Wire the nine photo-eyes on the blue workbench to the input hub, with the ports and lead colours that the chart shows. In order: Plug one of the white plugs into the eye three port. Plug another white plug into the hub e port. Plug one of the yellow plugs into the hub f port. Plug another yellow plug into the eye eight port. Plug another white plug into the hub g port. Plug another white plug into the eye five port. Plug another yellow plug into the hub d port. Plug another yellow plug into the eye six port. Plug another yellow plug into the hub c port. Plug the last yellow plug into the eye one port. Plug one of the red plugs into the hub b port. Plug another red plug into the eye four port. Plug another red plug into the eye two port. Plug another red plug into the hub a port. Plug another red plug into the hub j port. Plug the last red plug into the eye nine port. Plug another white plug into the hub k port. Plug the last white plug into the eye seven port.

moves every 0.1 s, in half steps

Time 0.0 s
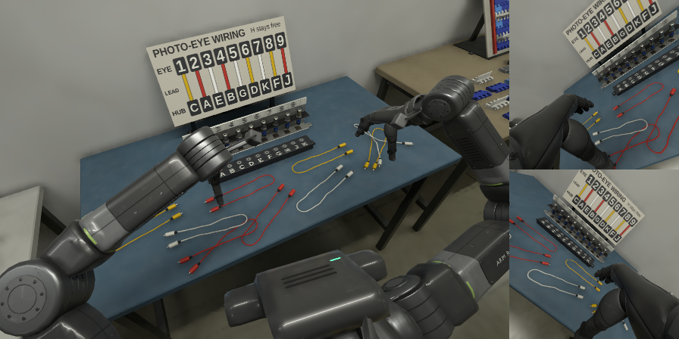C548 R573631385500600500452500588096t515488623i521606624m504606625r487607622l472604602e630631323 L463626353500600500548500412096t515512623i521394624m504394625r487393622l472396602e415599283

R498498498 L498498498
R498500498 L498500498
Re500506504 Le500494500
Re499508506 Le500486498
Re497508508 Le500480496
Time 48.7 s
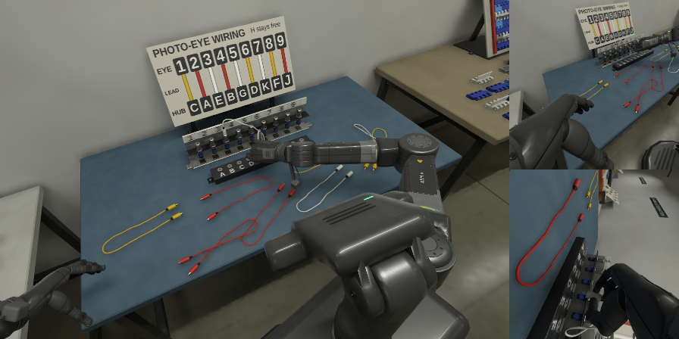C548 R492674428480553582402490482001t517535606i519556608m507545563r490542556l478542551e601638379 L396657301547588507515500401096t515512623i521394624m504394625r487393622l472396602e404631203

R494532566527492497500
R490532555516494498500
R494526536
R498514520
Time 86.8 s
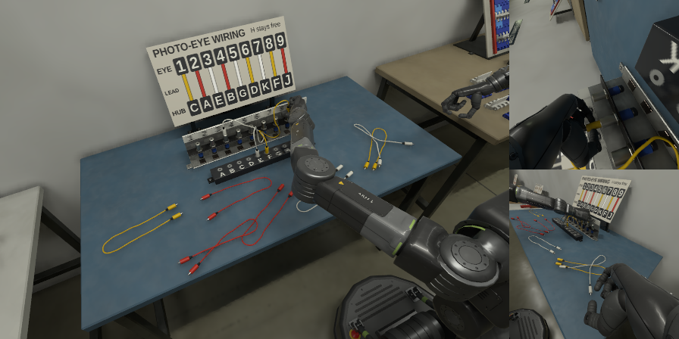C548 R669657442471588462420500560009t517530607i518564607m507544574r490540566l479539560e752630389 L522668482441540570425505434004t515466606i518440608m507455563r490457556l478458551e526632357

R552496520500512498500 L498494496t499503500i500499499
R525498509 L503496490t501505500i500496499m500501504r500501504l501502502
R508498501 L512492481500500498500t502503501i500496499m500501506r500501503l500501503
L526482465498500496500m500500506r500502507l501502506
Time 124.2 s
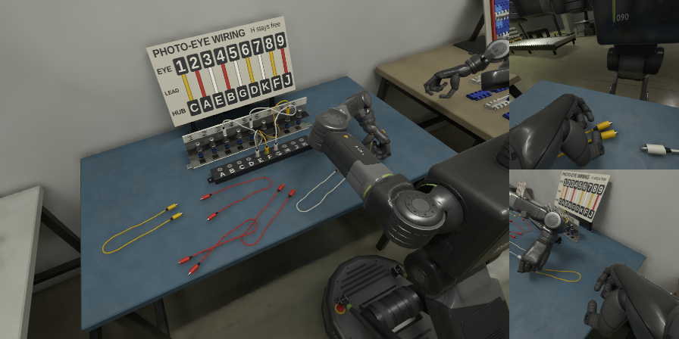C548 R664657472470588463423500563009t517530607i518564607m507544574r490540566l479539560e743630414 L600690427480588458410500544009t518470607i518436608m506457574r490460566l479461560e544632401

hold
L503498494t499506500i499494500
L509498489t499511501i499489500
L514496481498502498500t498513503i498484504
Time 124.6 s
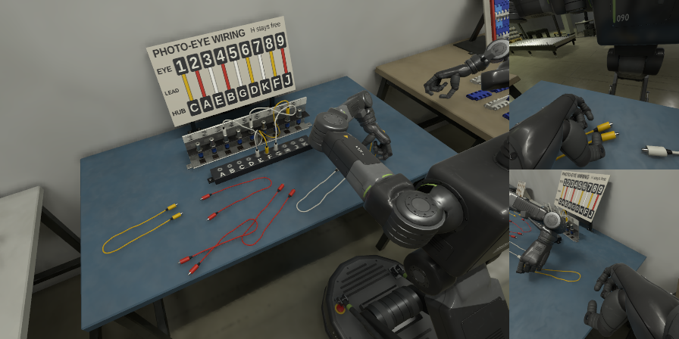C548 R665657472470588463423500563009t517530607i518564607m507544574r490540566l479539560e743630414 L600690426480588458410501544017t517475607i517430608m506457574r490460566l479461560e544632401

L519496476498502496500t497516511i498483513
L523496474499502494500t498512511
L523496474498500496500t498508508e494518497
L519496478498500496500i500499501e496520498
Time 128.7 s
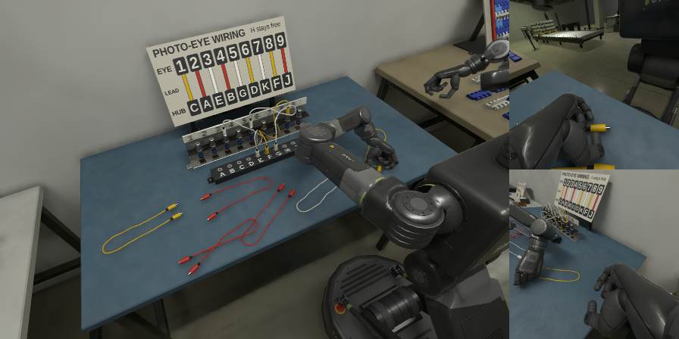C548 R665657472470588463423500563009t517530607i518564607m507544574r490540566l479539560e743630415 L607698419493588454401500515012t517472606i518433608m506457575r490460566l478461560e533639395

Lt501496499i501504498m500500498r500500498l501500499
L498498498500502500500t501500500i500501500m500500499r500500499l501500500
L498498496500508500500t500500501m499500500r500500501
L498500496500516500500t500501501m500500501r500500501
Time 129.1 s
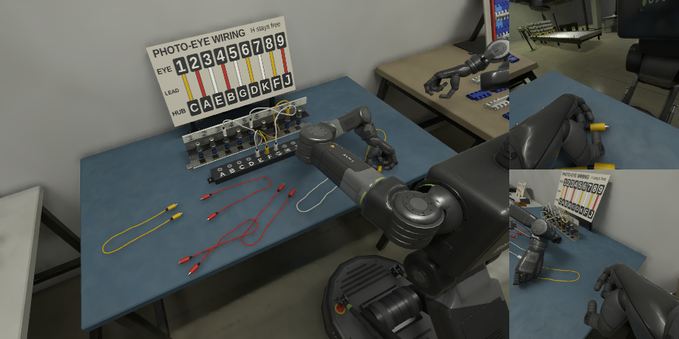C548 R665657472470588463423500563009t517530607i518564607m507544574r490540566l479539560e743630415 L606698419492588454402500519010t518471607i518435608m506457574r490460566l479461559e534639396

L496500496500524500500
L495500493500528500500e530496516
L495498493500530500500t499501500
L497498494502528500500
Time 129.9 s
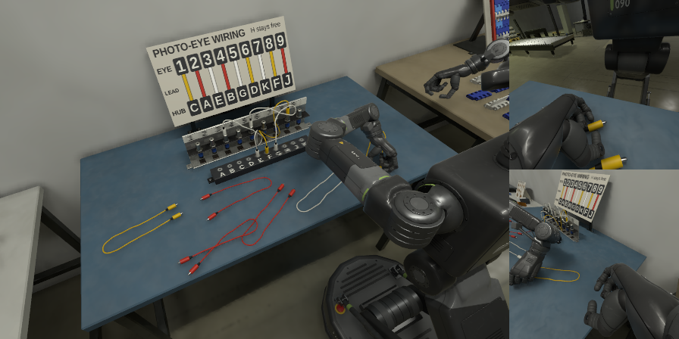C548 R665657472470588463423500563009t517530607i518564607m507544574r490540566l479539560e743630415 L605698418479588458411500545010t518471606i518435608m506457574r490460566l479461560e542639399

hold
hold
hold
Li500501500
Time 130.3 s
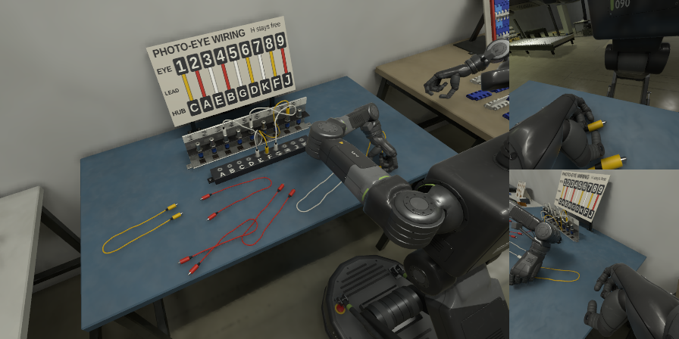C548 R665657472470588463423500563009t517530607i518564607m507544574r490540566l479539560e743630415 L605698418479588458410500545010t517471606i518435608m506457574r490460566l479461560e542639399

Lt500495500i500505500
hold
Li501505500
Li501505500
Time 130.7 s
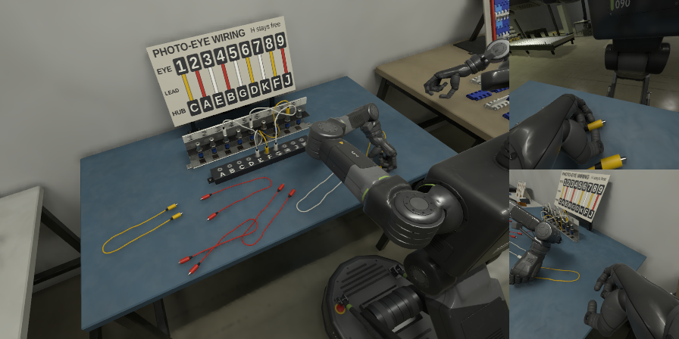C548 R665657472470588463423500563009t517530607i518564607m507544574r490540566l479539560e743630415 L605698418479588458410500544004t518467606i518440608m506457574r490460566l479461560e542639399

Li501505500
Lt500499499i500504498
Lt501491494i502510493m500500497r500500497l500500498
Lt502483490i503516489
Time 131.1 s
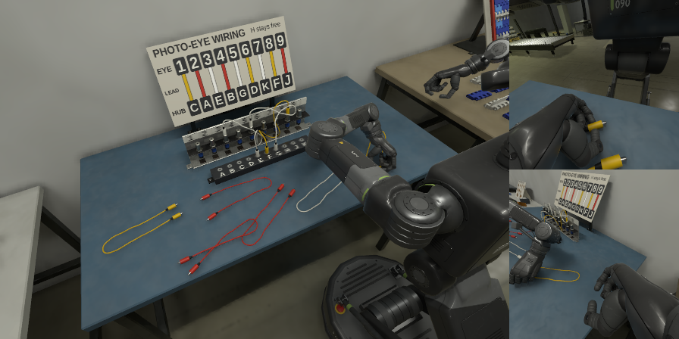C548 R665657472470588463423500563009t517530607i518564607m507544574r490540566l479539560e743630415 L605698418479588458410500544001t518466605i519443607m506457573r490460565l479461559e542639399

Lt502487493i503511493m500500497r500500497l501500497
Lt501490496i501509496m500500497r500500497l501500497
Lt501492496m500500497r500500497
Lm500500497r500500497l500500498
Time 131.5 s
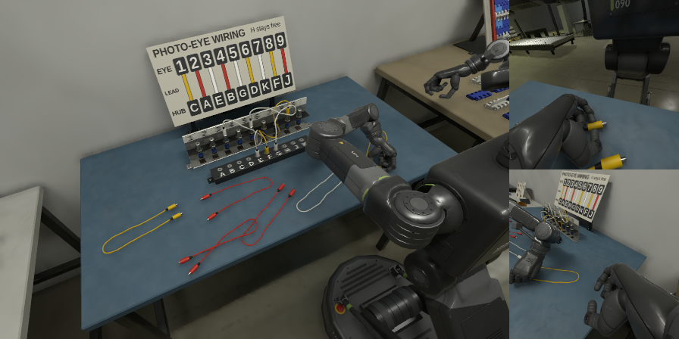C548 R665657472470588463423500563009t517530607i518564607m507544574r490540566l479539560e743630415 L605698418480588458410501544001t517466606i520443607m506456569r490460561l479461556e542639399

Lt503492496i500508496m500500497r500500497l500500498
hold
L500490498m500500497r500499497l500499498
L500480496
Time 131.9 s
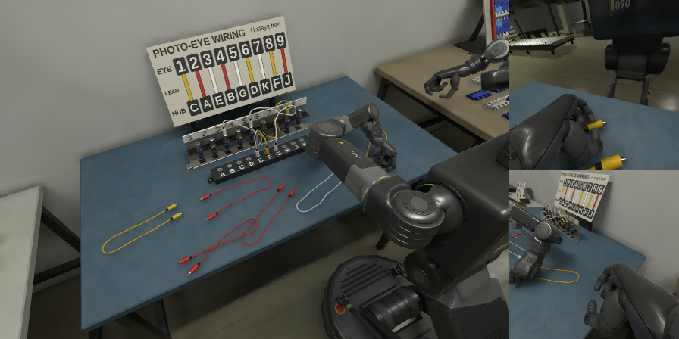C548 R665657472470588463423500563009t517530607i518564607m507544574r490540566l479539560e743630415 L605697418480588458410500544001t518466606i519443607m506456565r490460558l479460553e542639399

L500466496
L503456494m500499498r500499499l500499499
L502454496e500470502
L502458496
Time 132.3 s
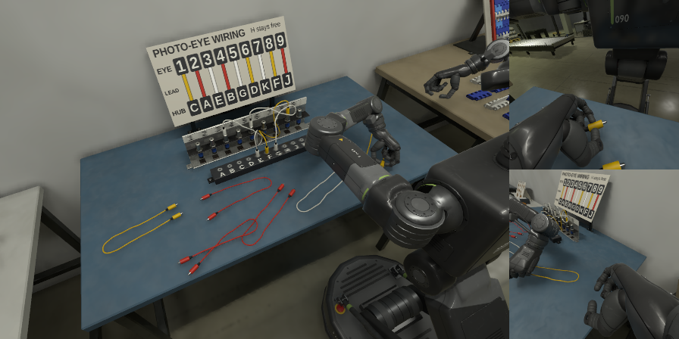C548 R665657472470588463423500563009t517530607i518564607m507544574r490540566l479539560e743630415 L606691417480588458410500545001t518466606i519443607m506456563r490459557l478459552e541635399

L502472498m500499499r499499499l500499499
L500486496
hold
hold
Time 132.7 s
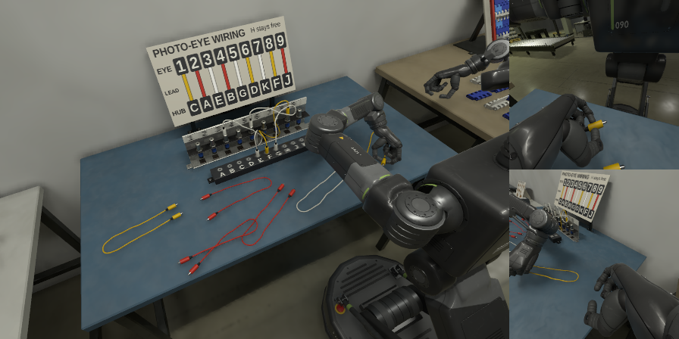C548 R665657472470588463423500563009t517530607i518564607m507544574r490540566l479539560e743630415 L606687417479588458410500544002t518466606i519443607m506455562r490458556l478458551e540632399

hold
L483494506504498498500
L464488518508498497500
L431480538517494492500
L406474552523492489500e443480469
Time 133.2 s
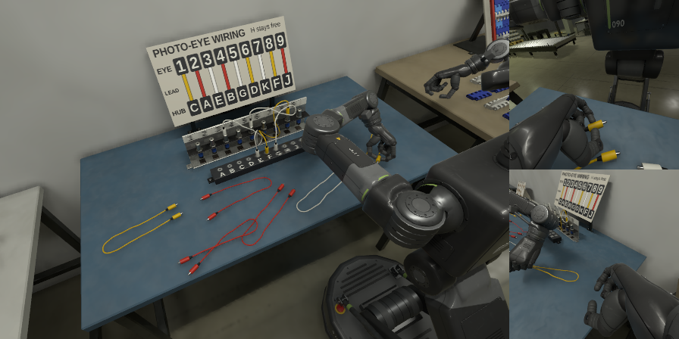C548 R665657472470588463423500563009t517530607i518564607m507544574r490540566l479539560e743630415 L600686421482591462410500543002t518466606i519443607m506455562r490458556l478458551e536632397

L386468561530490487500e434476460
L380466563532490488500e438480459
L376468560532490488500t501491495i501509495r500499500e443488457
L375470556534490488500t501488494i501511494e446490458
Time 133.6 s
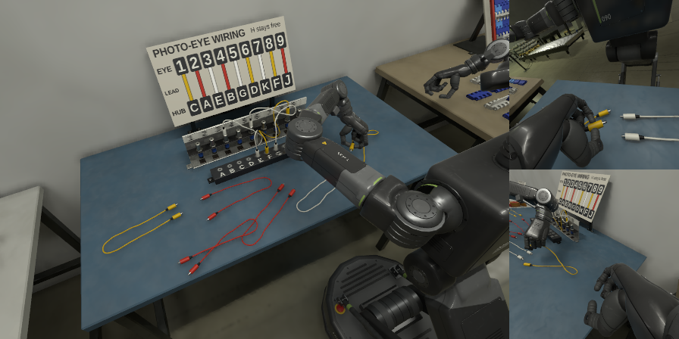C548 R664657472470588463423500563009t517530607i518564607m507544574r490540566l479539560e743630414 L577680435494598481407501536002t518466606i519443607m506455562r490458556l478458551e523628389

L373470552536488488500t502486493i502513493e449492456
L370472545538488488500t502485492i503515492e449496452
L367472537540488488500i503514492e448500444
L366476527542488489500t502489494i502511493r500499499e449506440
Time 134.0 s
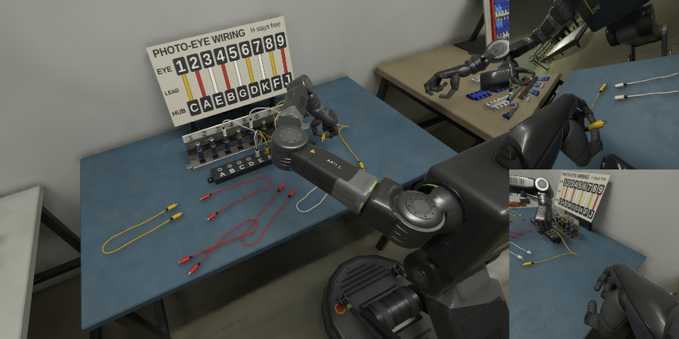C548 R665657472470588463423500563009t517530607i518564607m507544574r490540566l479539560e743630414 L552675446503600506404501529002t518465606i519443608m506455562r490457556l478458551e512627379

L364478513544486489500i502510494e444510427
L361482498546484489500i501511493e443516419
L361486480548484489500t501492496i498509495e441522399
L363490462551484490500i500508495e443526385
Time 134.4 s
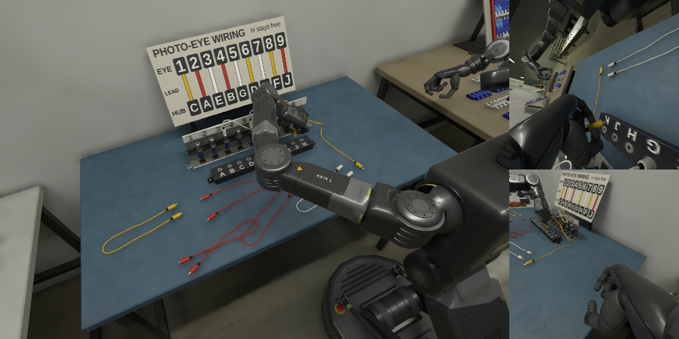C548 R665657472470588463423500563009t517530607i518564607m507544574r490540566l479539560e743630414 L525671448509593536402502519002t519466606i518443608m506455562r490457555l478458551e501630363

L370496443551484492500i502508496e448530371
L375500429551484494500e459528366
L383504416551484494500
L391508411549486496500
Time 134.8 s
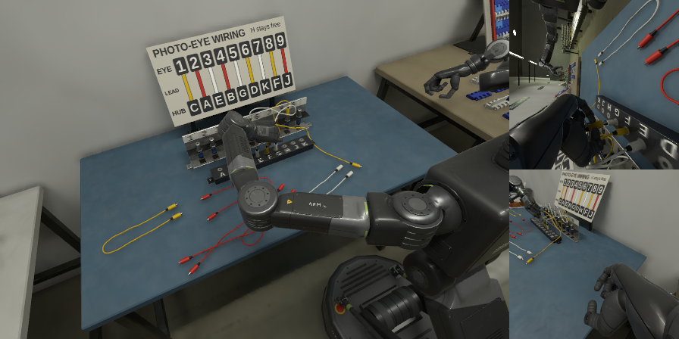C548 R664657472470588463423500563009t517530607i518564607m507544574r490540566l479539560e743630414 L503670439508577563401502511002t519466606i519443608m506455562r490457555l478458551e492636337

L403512418547486497500
L419518438544486499500
L446526484538488498500e506536462
L469534525530490499500e507550505
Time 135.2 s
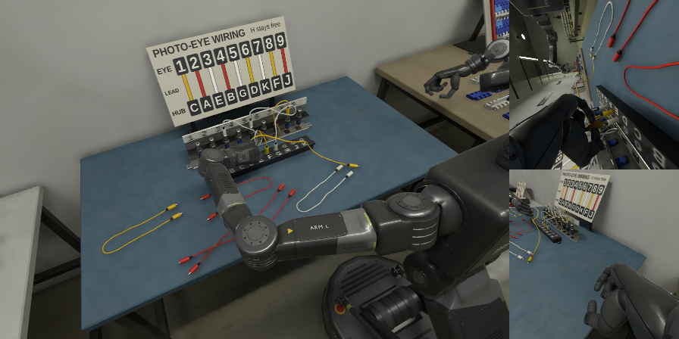C548 R664657472470588464423500563009t517530607i518564607m507544574r490540566l479539560e743630415 L483673426502550586400503500002t519466606i520443608m506455562r490457555l478458551e492641319

L490538549522494499500t501491496i501510495e508556533
L496534550514496500500i501509495e510548537
L500524536508498501500t501492496e508534531
L502514518e506520519
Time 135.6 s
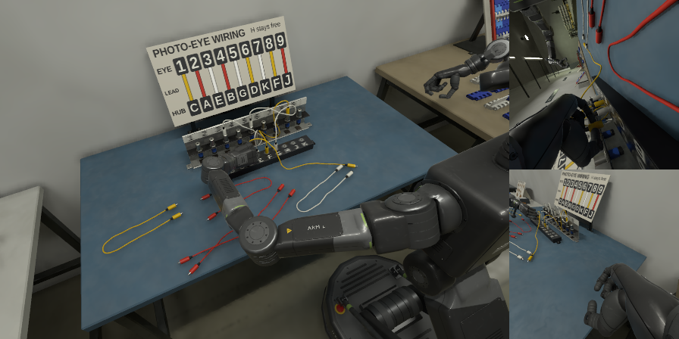C548 R664657472470588463423500563009t517530607i518564607m507544574r490540566l479539560e743630414 L482679435500541591400504498002t519466606i520443608m506455562r490457555l478458551e493650326

L501506506e503510506
hold
hold
hold
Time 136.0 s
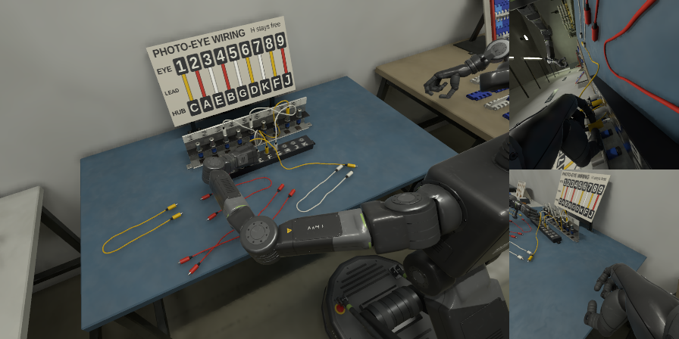C548 R664657472470588463423500563009t517530607i518564607m507544574r490540566l479539560e743630415 L482680436499540592400503498002t519466606i520443608m506455562r490457555l478458551e494652327

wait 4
L502498500
hold
hold
L502502500
L504508502
L502512502e506516503
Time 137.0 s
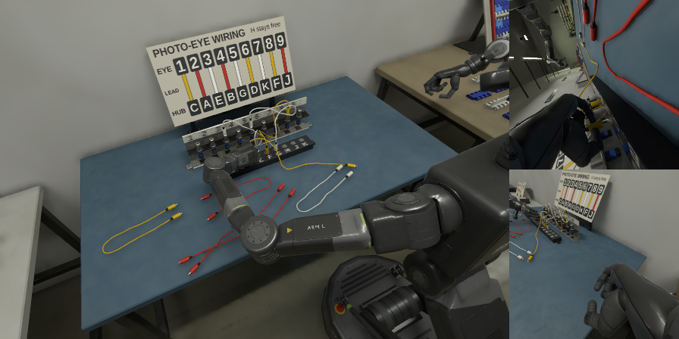C548 R664657472470588463423500563009t517530607i518564607m507544574r490540566l479539560e743630415 L482681437499540592400503498002t519466606i520443608m506455562r490457555l478458551e494652327

L502510500e506518503
L500510498500500496500e506518503
L498508498501500494500e506514505
L498510500501500494500e507516507
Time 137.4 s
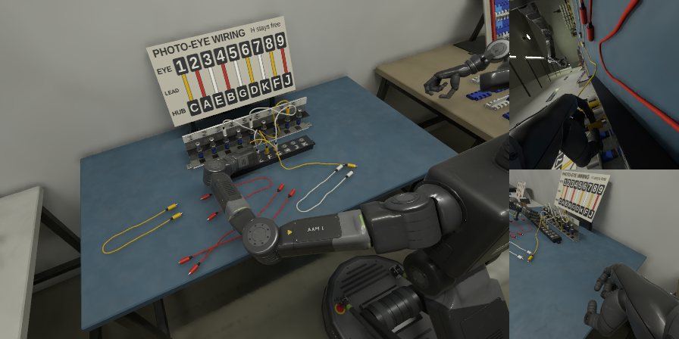C548 R664657472470588463423500563009t517530607i518564607m507544574r490540566l479539560e743630415 L482683437500540592400505498002t518466606i520443608m506455562r490457555l478458551e495656328

L500510500501500494500t502491496i501510494e505514509
Lt502489495i501512493e504510502
L500508498t503487493i502513491
Lt503485492i502515490
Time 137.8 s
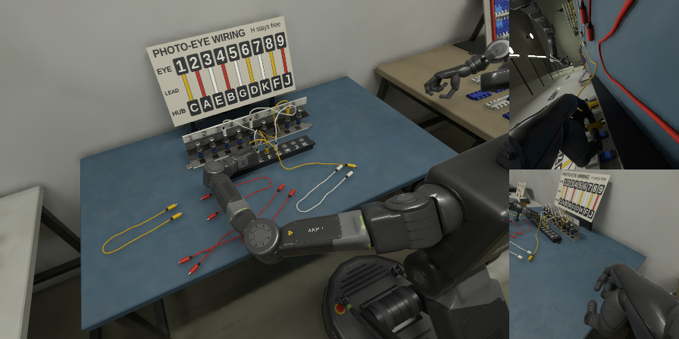C548 R665657472470588463423500563009t517530607i518564607m507544574r490540566l479539560e743630415 L482684437501539592400508498002t518466606i518443607m506455562r490457555l478458551e496657329

Lt504483490i503516489
Lt504481489i504517489
L502506500498500498500
L504512500498500496500
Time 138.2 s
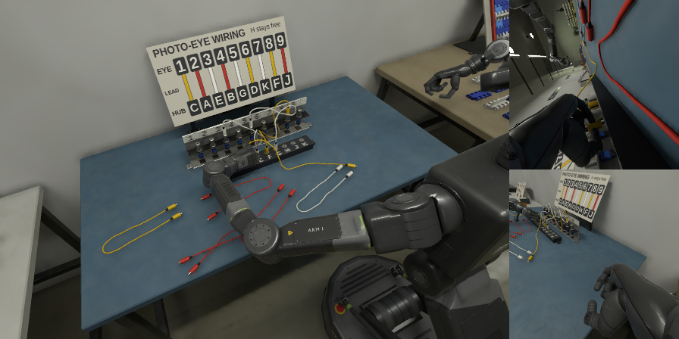C548 R664657472470588464423500563009t517530607i518564607m507544574r490540566l479539560e743630415 L482684437501540592400508497001t518465606i519443607m506455562r490457555l478458551e496657329

L504516500499500494500e507518507
L504520500499500492500e511524509
L502524500499500492500e511524511
L502526500e509520509
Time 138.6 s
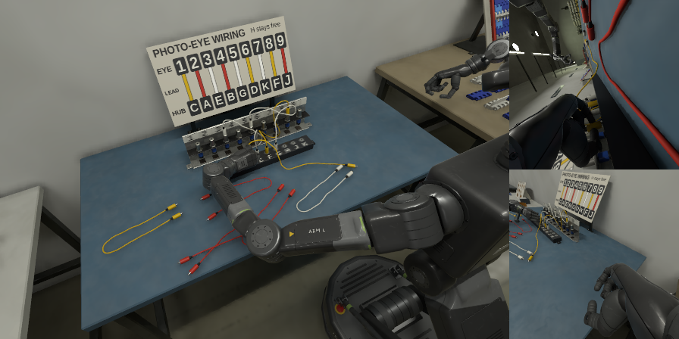C548 R665657472470588464423500563009t517530607i518564607m507544574r490540566l479539560e743630414 L482685437502539592401513497001t516465605i519443607m506455562r490457555l478458551e497660331

L502528498
hold
hold
hold
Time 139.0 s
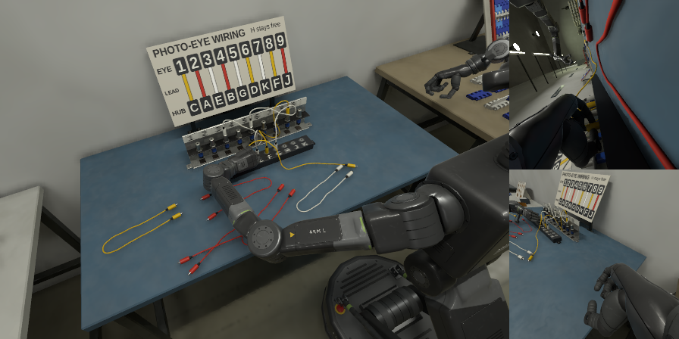C548 R665657472470588464423500563009t517530607i518564607m507544574r490540566l479539560e743630414 L482686437503539592401513497001t516465605i519443607m506455562r490457555l478458551e497661331

L504506498499502510500t504490495i502510495
L504494496498502520500t501500500i500501500e498500484
L504492498498500518500t500501500i500499500
L504494498t499502500i500498500
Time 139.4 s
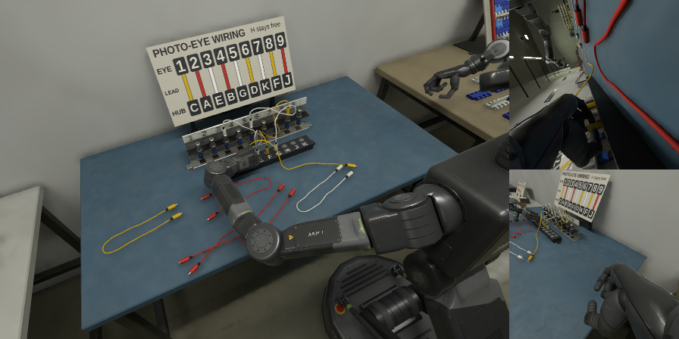C548 R664657472470588463423500563009t517530607i518564607m507544574r490540566l479539560e743630415 L482686437499540591400503497004t516467606i518442608m506455562r490457555l478458551e497661329

Lt499502499i500498499
L502494498t499503499i500498499
L501494490t499504501i499497500
L503490478t499503499
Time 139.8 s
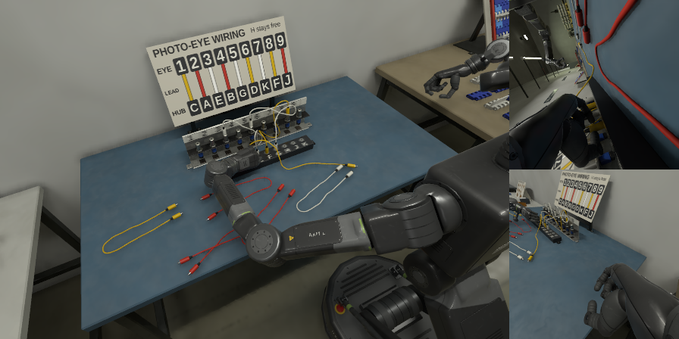C548 R664657472470588463423500563009t517530607i518564607m507544574r490540566l479539560e743630414 L483685436499540592400503497009t515471606i518439607m506455562r490457555l478458551e497661328

L501482456498498498500t500501500i500497501m500500501r500501501l500500501e499496456
L502470434494496495500t501499499i500498500m500501505r500502504l500502504e498486433
L504456414487492490500t502498500m500502507l501503504
L510446411480486484500t502499501m500502507r500502506l501501503e493444405
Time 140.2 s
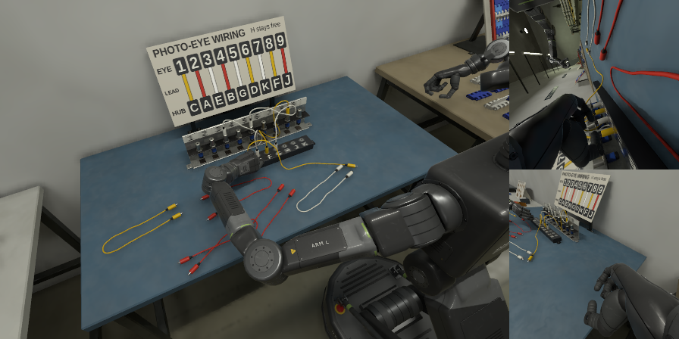C548 R664657472470588463423500563009t517530607i518564607m507544574r490540566l479539560e743630414 L483679422497545589401507493009t516470606i518437607m506456568r490459559l478460554e496658315

L529450439470482478500m500500506r500501504l501502503e494440427
L551464478465478474500m500500505l501502503
L574482523461476469500r500500502l501501503
L591496551459472467500r500500502
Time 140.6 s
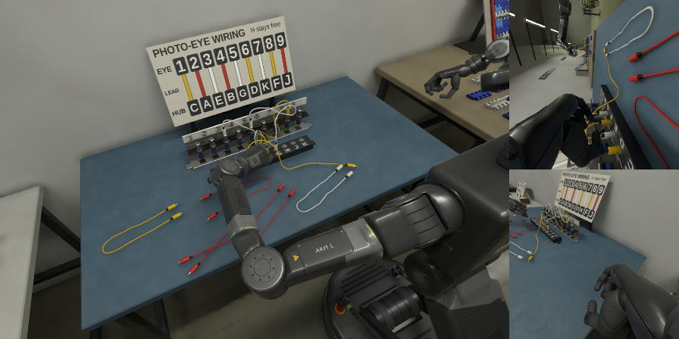C548 R664657472470588464423500563009t517530607i518564607m507544574r490540566l479539560e743630414 L491674418494564577405519477009t517470607i518436607m506457574r490460563l479462557e495648306

L602504562458472465500r500500502
L604504556457472467500r500500502l500500501
L609506547457472467500l500500501
L614508537456470465500
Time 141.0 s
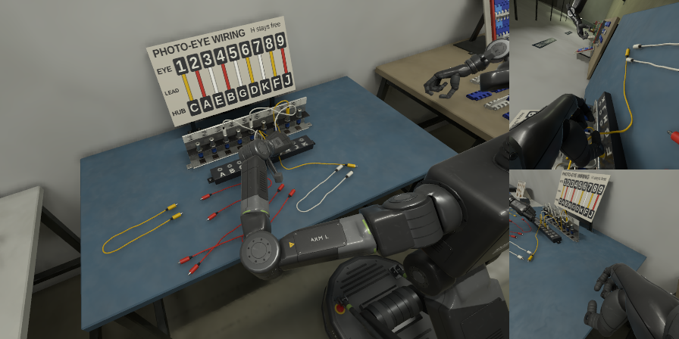C548 R664657472470588463423500563009t517530607i518564607m507544574r490540566l479539560e743630415 L515676428499586550419528449009t517470607i518436607m506457574r490460565l479461559e494651317

L620508526456470465500e497502560
L625508516456470465500e501504561
L628508505457470467500e503508559
L631508497457472467500e507514559
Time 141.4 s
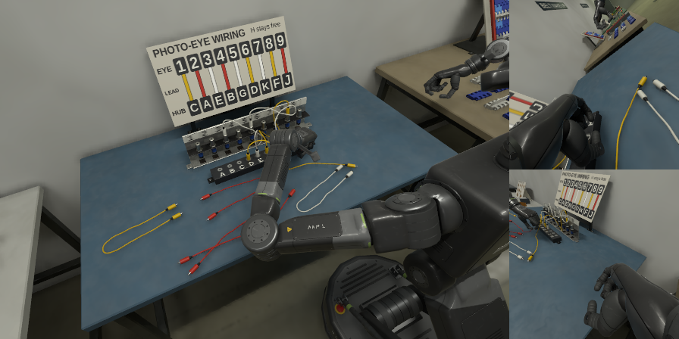C548 R664657472470588463423500563009t517530607i518564607m507544574r490540566l479539560e743630414 L540679430512597523438525426009t517470607i518436607m506457574r490460566l479461559e494653329

L630510487457472467500
L629508481459472467500
L624514474459472467500
L610520474461474469500
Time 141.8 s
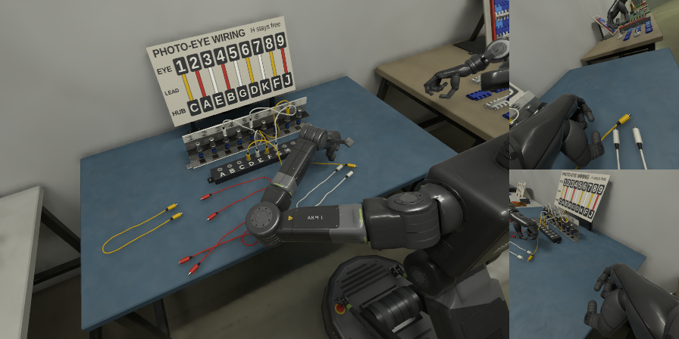C548 R665657472470588463423500563009t517530607i518564607m507544574r490540566l479539560e743630414 L566681425530595500457513411009t517470607i518436607m506457574r490460566l479461559e497656340

L577534481465478474500
L546544489470480478500
L517542494480486484500
L504530496487490488500
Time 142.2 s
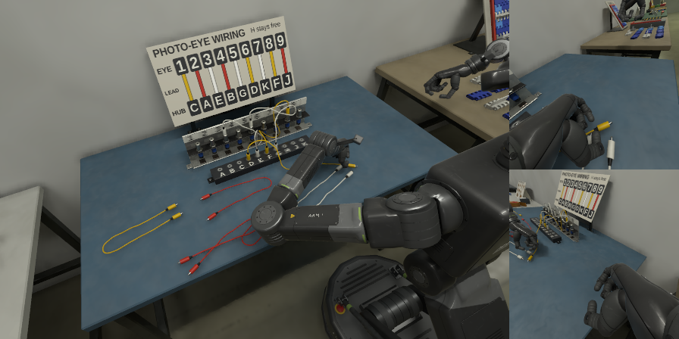C548 R665657472470588463423500563009t517530607i518564607m507544574r490540566l479539560e743630414 L575689423543589487470501405009t517470607i518436607m506457574r490460566l479461559e500662344

L498516498
hold
hold
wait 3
L496498500
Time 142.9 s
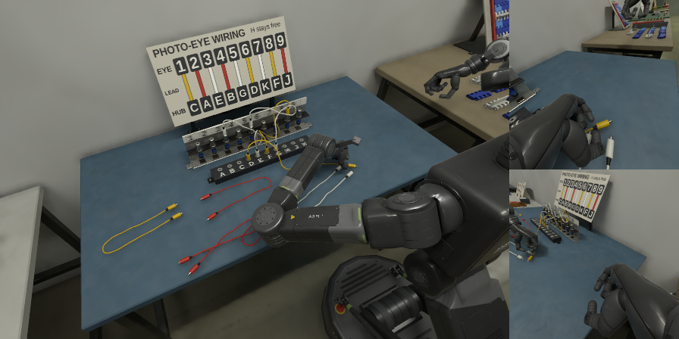C548 R665657472470588463423500563009t517530607i518564607m507544574r490540566l479539560e743630414 L575691423545588487471500404009t517470607i518436607m506457574r490460566l479461559e500663344

hold
hold
L498498498
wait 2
L506502499494500501500
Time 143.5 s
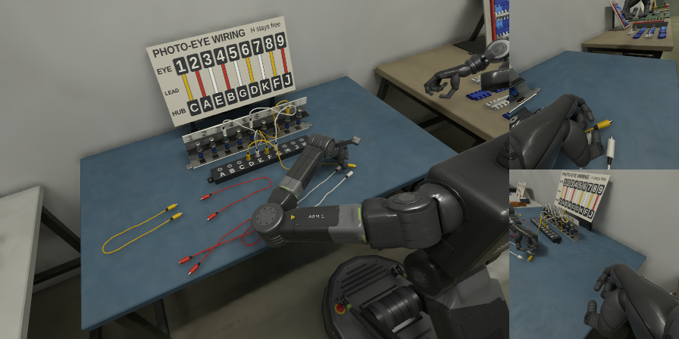C548 R665657472470588463423500563009t517530607i518564607m507544574r490540566l479539560e743630414 L575690423545588487471500404009t517470607i518436607m506457574r490460566l479461559e500663344

L514508502490500503500
L524516505483500504500
L526522505479500506500
L520524502483500506500
